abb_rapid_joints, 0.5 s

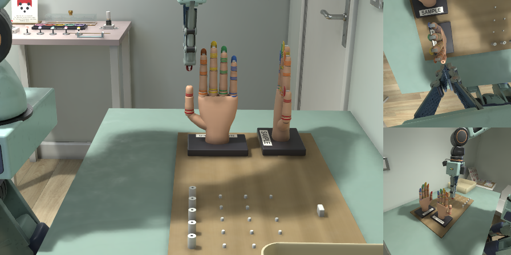R joints -20 20 28 104 -11 58 42, 364 310 239, -1 -1 -100, 18 -98 0, 2. Torso joints 354. Base. Camera 456 -952 546, -6 93 -35, 100 7 0
MoveAbsJ [-20.0,20.2,27.8,104.5,-10.9,58.5,41.6], vmax, fine, tool0;
g_MoveTo 2.2;
Set_torso [353.7];
Set_base [0.0,0.0,0.0];

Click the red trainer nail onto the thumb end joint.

MoveAbsJ [-23.2,21.6,26.8,101.8,-11.0,59.2,49.8], vmax, fine, tool0;
g_MoveTo 0.0;
Set_base [0.0,-0.1,0.0];
